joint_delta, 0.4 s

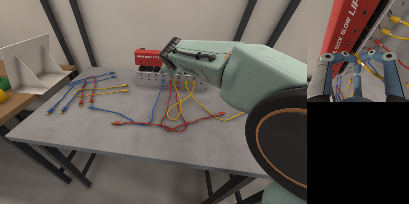R joints -26 17 74 -47 33 -128, 697 216 1023, 81 0 -59, -59 0 -81, 13, tips 0 -12 130, 14 6 131, -14 7 131. Torso joints 66. Base. Camera 92 222 1318, 75 11 -66, 14 -99 0

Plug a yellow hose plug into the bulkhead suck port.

R515523447548511443487t500502500i484498489m515495489 B500500500
